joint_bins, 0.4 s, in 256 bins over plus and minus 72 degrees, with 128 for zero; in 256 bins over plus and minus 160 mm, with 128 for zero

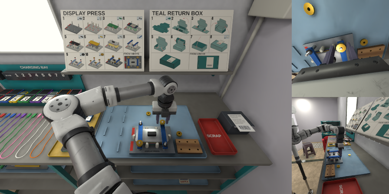R joints -48 101 86 117 79 89 -69, 663 -86 82, 0 0 -100, 0 -100 0, 38. Torso joints 638. Base. Head 0 38. Camera 256 0 562, 79 0 -62, 0 -100 0

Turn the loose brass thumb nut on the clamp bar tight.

127 128 128 128 128 127 120 42 128 128 128 128 128 128
